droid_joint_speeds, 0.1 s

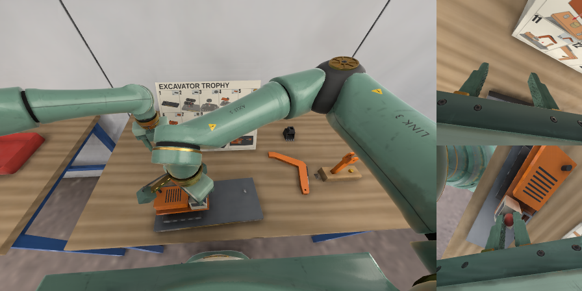R joints 100 1 -99 114 -120 95 -54, 291 55 158, 0 1 -100, 67 74 1, 15. L joints 99 37 -109 92 116 -86 93, 510 200 110, 0 -1 -100, 22 -97 1, 68. Torso joints 344. Base. Camera 140 -4 554, 63 -3 -78, -5 -100 0

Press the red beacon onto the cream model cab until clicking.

[-0.06, 0.00, -0.07, -0.03, -0.05, -0.06, 0.00, 1.00, -0.01, -0.01, 0.00, -0.03, 0.01, 0.00, -0.02, 0.38, -0.001, 0.000, 0.000, 0.00]
